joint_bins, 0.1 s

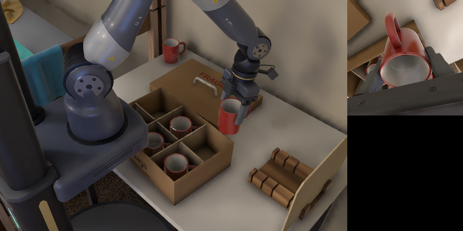R joints 32 41 97 -3 51 -12, 378 -208 202, -17 6 -98, -30 -95 0, 70. Torso joints 584. Base. Camera -294 -653 914, 52 52 -68, 71 -70 0

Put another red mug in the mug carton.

132 122 140 133 122 145 138 128 128 128 128
